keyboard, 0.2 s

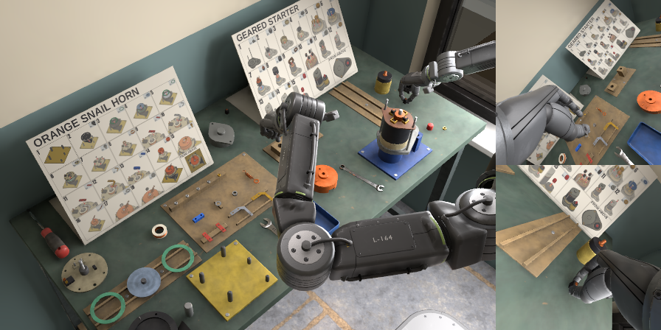R 488 1147 1310, -1 100 0, -68 0 74, 0, tips 13 32 104, 14 50 105, 5 37 59, -8 34 53, -17 33 48. L 67 892 873, 0 100 0, 44 0 -90, 8, tips 13 -25 105, 13 -54 105, 6 -37 62, -8 -33 56, -18 -33 50. Base. Camera 1164, -1 74 67, 100 1 0

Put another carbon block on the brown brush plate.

R> middle 0 0 -2 ring 0 0 -2 little -1 0 -1 L> x1
